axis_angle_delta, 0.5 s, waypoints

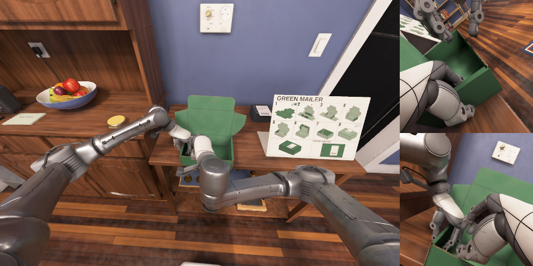R 556 66 921, 45 32 -83, 88 1 48, 29, tips 15 28 134, 25 74 135, 6 74 135, -11 74 132. L 630 118 822, 0 0 -100, 6 100 0, 6, tips 17 -40 133, 25 -62 134, 6 -62 134, -11 -63 130. Base. Camera 166 7 1366, 74 5 -67, 7 -100 0

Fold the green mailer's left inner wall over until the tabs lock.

right position: 0.5 4.4 -4.5; rotation: 0.40 -0.32 -0.86 3.7; gripper: 2.9; thumb: 0.0 -0.1 0.0; index: 0.0 -0.1 0.0; middle: 0.0 0.0 0.0; ring: 0.0 0.0 0.0
left position: 0.0 0.0 -0.2; rotation: -0.48 0.88 0.09 0.2; gripper: 0.0; thumb: -0.4 -0.8 -0.3; index: 0.0 0.3 -0.1; middle: 0.0 0.2 -0.1; ring: 0.0 0.1 0.0
base: 0.0 0.0 0.1
